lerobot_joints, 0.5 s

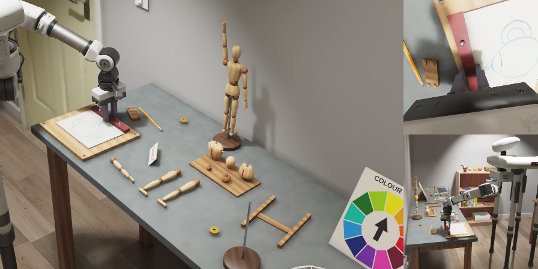R joints -62 105 111 120 88 65 37, 652 49 31, 1 1 -100, -100 4 -1, 22. Torso joints 666. Base. Camera -373 -1293 1056, 63 56 -54, 69 -72 6
{"j1.pos": -61.8, "j2.pos": 104.9, "j3.pos": 110.8, "j4.pos": 120.5, "j5.pos": 87.8, "j6.pos": 65.1, "j7.pos": 36.9, "grip.pos": 20, "t1.pos": 665.7, "forward.pos": 0.0, "left.pos": 0.0, "turn_left.pos": 0.0}

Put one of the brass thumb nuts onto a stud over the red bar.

{"j1.pos": -62.5, "j2.pos": 106.4, "j3.pos": 108.8, "j4.pos": 121.1, "j5.pos": 85.7, "j6.pos": 66.1, "j7.pos": 37.4, "grip.pos": 39, "t1.pos": 665.8, "forward.pos": 0.1, "left.pos": 0.0, "turn_left.pos": 0.0}
